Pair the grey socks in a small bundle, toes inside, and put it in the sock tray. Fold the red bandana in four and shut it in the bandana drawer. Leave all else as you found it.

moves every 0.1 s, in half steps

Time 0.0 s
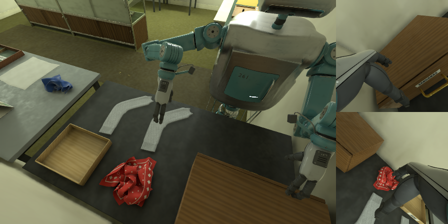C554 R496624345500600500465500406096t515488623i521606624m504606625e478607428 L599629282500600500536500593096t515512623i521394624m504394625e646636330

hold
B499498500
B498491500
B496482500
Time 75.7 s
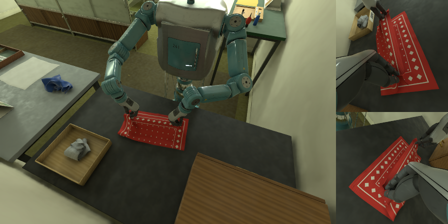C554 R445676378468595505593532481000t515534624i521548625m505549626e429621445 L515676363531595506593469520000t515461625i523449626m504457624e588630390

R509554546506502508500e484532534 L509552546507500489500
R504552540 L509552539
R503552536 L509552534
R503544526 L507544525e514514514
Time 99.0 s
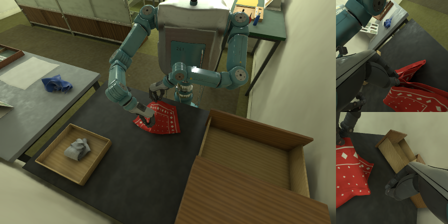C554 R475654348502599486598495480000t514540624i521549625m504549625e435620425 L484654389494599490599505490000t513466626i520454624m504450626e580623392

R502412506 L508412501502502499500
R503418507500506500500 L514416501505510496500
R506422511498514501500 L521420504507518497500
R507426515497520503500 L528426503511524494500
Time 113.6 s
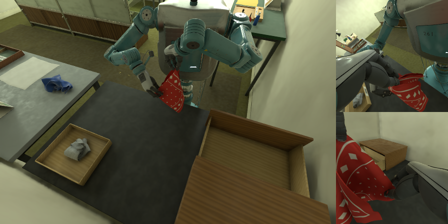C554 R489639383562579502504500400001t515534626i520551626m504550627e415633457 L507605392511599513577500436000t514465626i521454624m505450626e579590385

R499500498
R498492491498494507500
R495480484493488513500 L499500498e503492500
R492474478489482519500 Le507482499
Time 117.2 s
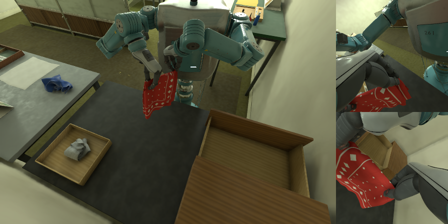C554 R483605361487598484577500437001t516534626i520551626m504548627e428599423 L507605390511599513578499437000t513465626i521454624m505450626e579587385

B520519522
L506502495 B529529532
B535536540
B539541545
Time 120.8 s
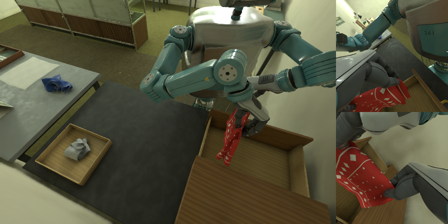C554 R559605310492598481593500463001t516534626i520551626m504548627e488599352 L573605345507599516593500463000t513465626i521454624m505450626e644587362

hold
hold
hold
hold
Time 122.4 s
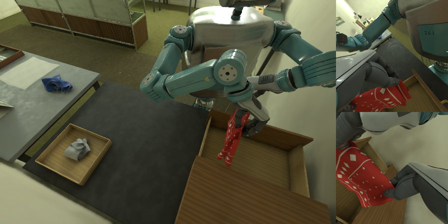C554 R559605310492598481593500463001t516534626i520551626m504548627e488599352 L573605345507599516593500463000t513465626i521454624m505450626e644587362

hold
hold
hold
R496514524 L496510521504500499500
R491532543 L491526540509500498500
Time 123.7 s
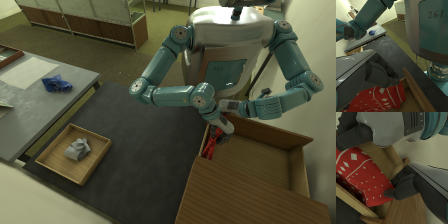C554 R551642319492598481593500463001t516534626i520551626m504548627e473620366 L565640354514593534593500463000t513465626i521454624m504450626e638608363

R583528466 L583528466t503487496i500505498m500504498
R591526463 L591528463t503489497i500504499
R584536463 L588538462
R576550464 L581550463e534508511
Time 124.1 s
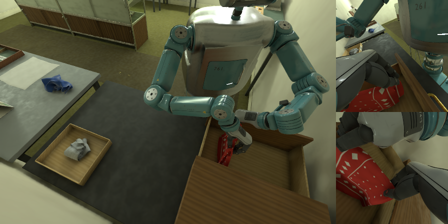C554 R569648311492598481593501463001t516534626i520551626m504548627e489623359 L583647346513593535593501463000t513466626i521454624m504451625e648611365

R567558469 L573560467
R560562472 L563564470
R552564476 L554568474
R548566477 L551568477t503488497
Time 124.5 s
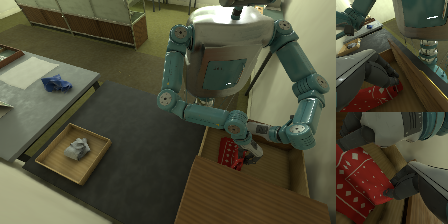C554 R582662305492598481593501463001t516534626i520551626m504548627e503627358 L597661339513593535593501463000t513466626i521454624m504451625e652615367

R548566477 L551568477
R548566477 L551568477
R545564479 L548568479t503486496i499505498
R543562480 L545564479t503485495m501504498
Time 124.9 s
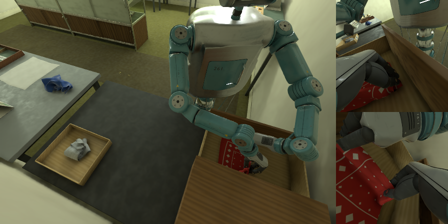C554 R592676300492598481593501463001t516534626i520551626m504548627e516629359 L608675334513593535593501463000t513466626i521454624m504451625e649619368

R536548484 L535550482t503483495i499506497
R526532487 L526536487t503482495i499507497m500505498
R512514493 L515518493t503483495
R503504497 Lt503488497i500503499m500504499
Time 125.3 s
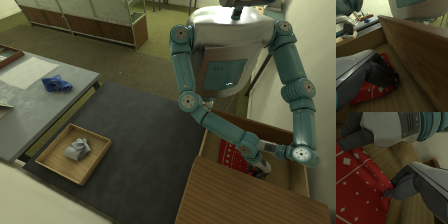C554 R598683297492598481593500463001t517534626i520551626m504548627e525629360 L614683331513593535593501463000t513466626i521454624m504451626e642619367

hold
hold
R503502497t500516495i500491497m500496497 L503502497t502490497i499501500m500501499
R506502498t499504498i501503500m500509500 L505502496t502500499i500490502m500491500
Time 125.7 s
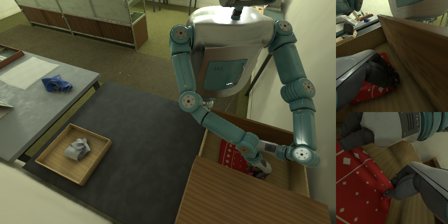C554 R599684297492598481593500463001t517534626i521551626m504549626e525629360 L614684331514593535593500463000t513465626i521453625m504450626e641619367

R507500497t499491499i501516501m500519500 L506500498t502510499i500480502m500480500
R506498498t499486499i500520500m501521501 L506498498t502515499i500477501m500478499
R506498498t499485500i500519499m501513499 L506498498i500481499
R506500498t499492500m500509499 L503500497m500491500
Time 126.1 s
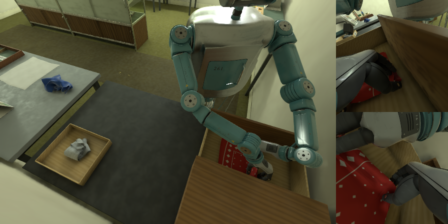C554 R600684296492598481593500463033t515522625i521571626m504569626e527628360 L616684330514593535593500463034t515478624i521430626m504428625e640619367

R507500497 L503500497m500497500
R507500497e505488493 L506500498
R506498498e501486492 L506498498
R504498499e502488493 L506498498
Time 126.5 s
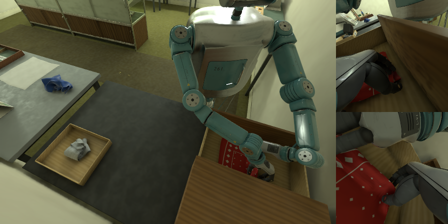C554 R601683295492598481593500463038t515520625i521574626m504573626e529626359 L617683330514593535593500463037t515479624i521427626m504426625e639618366

R504498499e505490496
R506494498e503490495 L503496497
R507482497e502482490 L506482498
R509466495e499470486 L507466497
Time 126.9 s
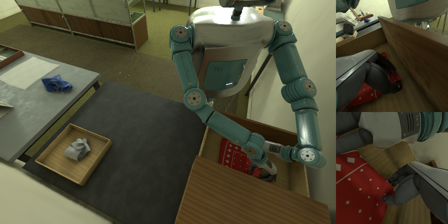C554 R603681295492598481593500463038t515520625i521574626m504573626e529623357 L618681329514593535593500463038t515479624i521427626m504426625e641617366

R505446496e488464482 L502446499497500500500
R494430499e475466479 L493430501
R484416503e462466479 L483414504494500502500e558470505
R475404504 L475404507493500503500
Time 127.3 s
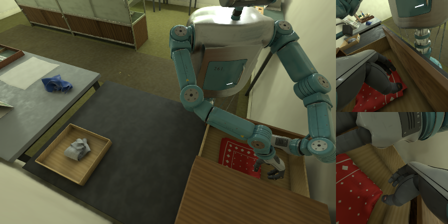C554 R601665295492598481593500463038t515520625i521574626m504573626e524616353 L615665329513594531593499463038t515479624i521427626m504426625e652613367

R473400504 L472400510493500503500
R474404506 L471404508494500505500
R478422505 L477420506494500505500
R484442503 L484442505495500504500
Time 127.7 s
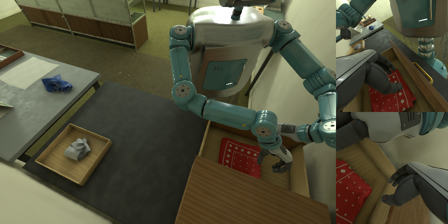C554 R596646296492598481593500463038t515520625i521574626m504573626e516608350 L610646331511596526593500463038t515479624i521427626m504426625e659607367

R493468501 L491470502
L497490500
R500500500
hold
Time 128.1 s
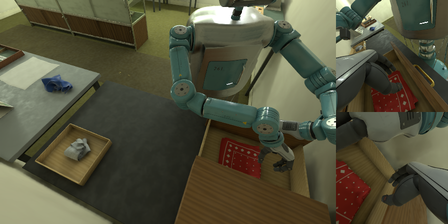C554 R595644296492598481593500463038t515520625i521574626m504573626e515607349 L609643331510596526593500463038t515479624i521427626m504426625e659605367

R497500503t500505500i500495500m500497500
R479500515t500511500i500490500m500491500 L496498498500498500500
R454498529502502499500t500513500i500487500m500487500 L493494495
R431496545t500506500i500493500m500492500e414508505 L488488492499496498500
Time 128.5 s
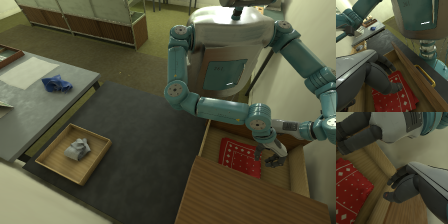C554 R589643301493598481592500462017t515531625i521563626m504563626e509608350 L608643330510596526593500464038t515479624i521427626m504426625e658605367

R419496555502502499500t500505499i500495499m500494499 L487486490499496498500
R411496559504502499500t501503499i500496499m500498499 L488484492500494497500
R414496559504502499500t501507498i500494498m500498499 L490484490e489482493
R427498562504502499500t500499500i500499500m501500500 L486486486499496498500
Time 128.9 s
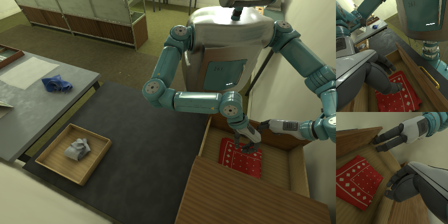C554 R571642314494598482592499460008t516536623i521557624m504560625e488610354 L605639328511596526594499467038t515479624i521427626m504426625e656602365

R445498565504502499500t500503499i500498499m500498500 L485486479497492500500
R483500571506500501500t500507498i500496499m500497499 L485488466493484501500
R518504576507496499500t501510497i499494498m500496499 L484488454488478502500
R546506579507494499500t500497501i500503501m500501500 L483490444486476501500
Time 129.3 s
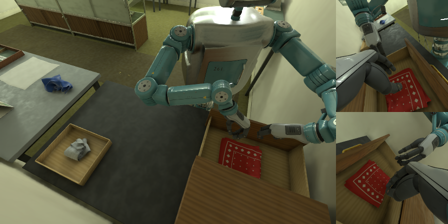C554 R569643329495599486592500462000t516542622i521554624m504557624e480612358 L602637320507597521598497479038t515479624i521427626m504426625e652600364

R558506582507492499500i500506502m500502501 L481488438484474503500
R565504584507492499500 L481488438484474503500
R567506582506494498500 L481490438483474501500
R565506581504494499500e564508484 L483490437483474501500
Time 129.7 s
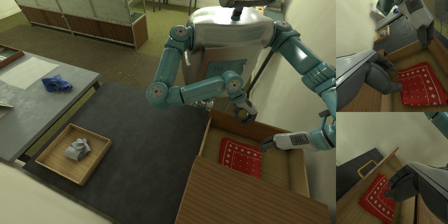C554 R583644347496599490594500466009t515535624i521559625m504559625e491615355 L597634306503599511600497499038t515479624i521427626m504426625e647596362

R564506582506494498500t500499501 L480490437484474503500
R560510575506494498500 L481490441484474503500
R554518564506494498500 L483492444484474503500
R541534539504496499500 L488494453483472504500
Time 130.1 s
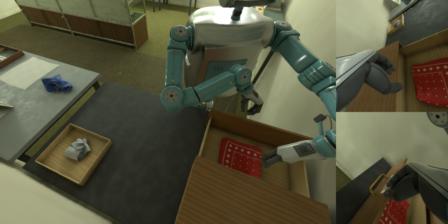C554 R596647362497600493596501470010t515534625i521559626m504559625e505618353 L593632294499600500598501518038t515479624i521427626m504426625e640593361

R528550516 L491498461482470507500
R519558498 L496500470483470508500e545510508
R511554488 L497500477485474507500e542510510
R500536477 L499500486489484506500
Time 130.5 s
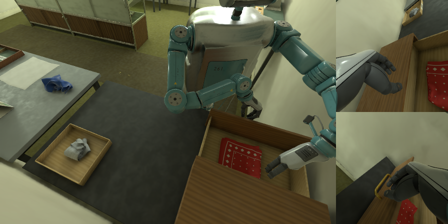C554 R599658361497600494596501471010t515534625i521559626m504559625e508624355 L592632287496599488592508537038t515479624i521427626m504426625e647595362

R490516465
R481504451497500500500 L499500498498498501500
R474502436494502502500
R464502411493506503500
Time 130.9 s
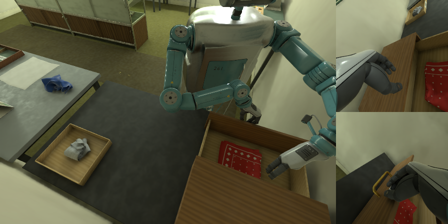C554 R596659352497600492596501471010t515534625i521559626m505559625e503623356 L592632287495599487592510539038t515479624i521427626m504426625e649596363

R457500393491506502500 L500504497
R454500388490508503500
R452500390488508504500e468474495
R453500391488506504500m499500501e473474496
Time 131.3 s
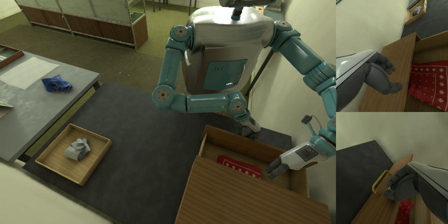C554 R587659331495599486595501468011t515534625i521559626m505561625e496619355 L592632287495599487592510539038t515479624i521427626m504426625e649596363

R452500390490508503500e477478498
R452500390490508503500m498499500
R452500392490506503500
R457500406490506503500m498498499
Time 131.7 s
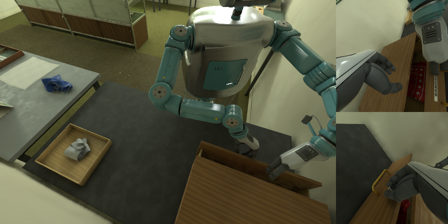C554 R579659310493598481594500465012t515534625i521559626m504562626e493615354 L592632287495599487592510539038t515479624i521427626m504426625e649596363

R464500421491506502500m499497499
R472498440
R475498453497504503500m500496499
R479498461m500495498
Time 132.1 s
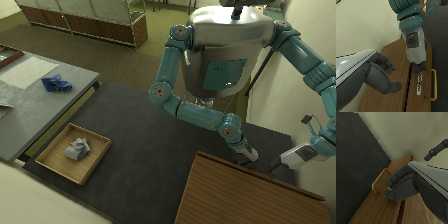C554 R574659300492597479593500464012t515534625i521559626m504562626e493614354 L592632287495599487592510539038t515479624i521427626m504426625e649596363

R481498464
R484498474
Rm499495498
Rm499495498
Rm499494498
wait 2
L496502495
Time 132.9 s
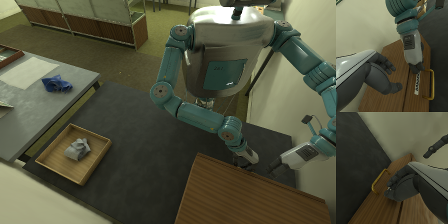C554 R574660298492597479593500464011t515534625i521559626m505561626e494614354 L592632287495599487592510539038t515479624i521427626m504426625e649596363

R485498481m499493498 L495502494
Rm498493497
hold
hold
hold
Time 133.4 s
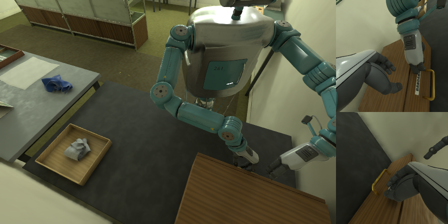C554 R574660299492598479593500464011t515534625i521559626m504560626e494614353 L592632287495599487592510539038t515479624i521427626m504426625e648596362

R482488499497506500500t500495500i500505500m499499498
R479478522498508501500t500490500i500511500m499505498
R482470551502510499500t500485500i500515500m498510498
R492464576505508496500t500487500i500512500m500516500
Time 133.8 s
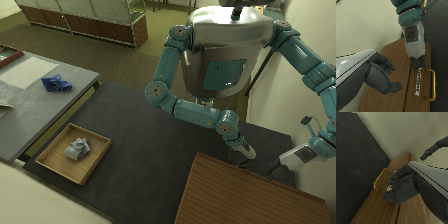C554 R571656304492598480592500460027t515525625i521569626m502564623e489613355 L591632286495599487592510539038t515479624i521427626m504426625e648596362

R494462585505508496500i500507500m501513502e462490510
R491464582506508498500m502508502e468488508
R492472566506506498500e477490506
R495480548504504499500
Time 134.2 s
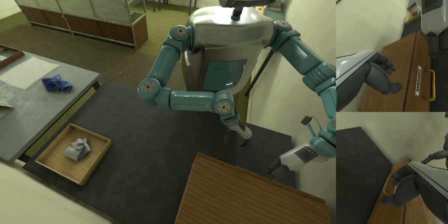C554 R570649321493598483590499456044t515517625i521576626m504577625e482611357 L591632286495599487592510539038t515479624i521427626m504426625e648596362

R499488524
R501496507
hold
hold
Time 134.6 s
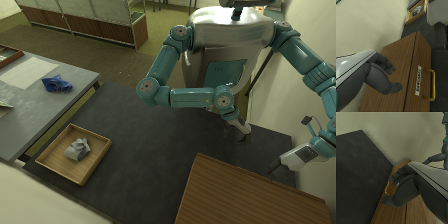C554 R570647324493598484589499455045t515517625i521576626m504577625e481611357 L592632286495599487592510539038t515479624i521427626m504426625e648596362

hold
hold
hold
hold
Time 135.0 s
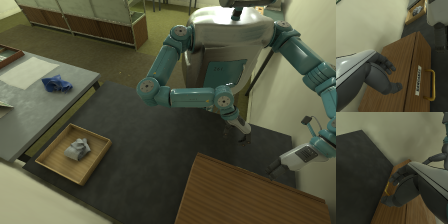C554 R570647324493598484589499455045t515517625i521576626m504577625e481611357 L592632286495599487592510539038t515479624i521427626m504426625e648596362

hold
hold
hold
hold
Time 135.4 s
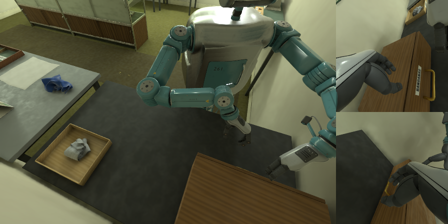C554 R570647324493598484589499455045t515517625i521576626m504577625e481611357 L592632286495599487592510539038t515479624i521427626m504426625e648596362

done
